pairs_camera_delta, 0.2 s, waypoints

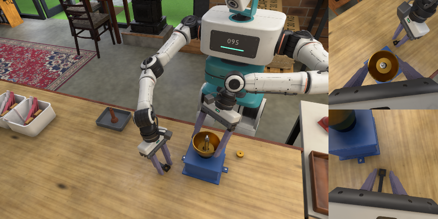R 3 237 913, 29 80 52, -63 57 -53, 46. L 156 130 828, -28 85 44, -62 -51 59, 102. Base. Camera 1695, -7 -72 -69

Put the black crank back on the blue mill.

R: position x=+0 y=+0 z=+0 rotation rx=-0.3 ry=+0.7 rz=+0.1 grip=-40 | L: position x=+0 y=-1 z=-2 rotation rx=+0.1 ry=+0.4 rz=-0.7 grip=+23 | base forward=-1 left=+0 turn_left=+0.0
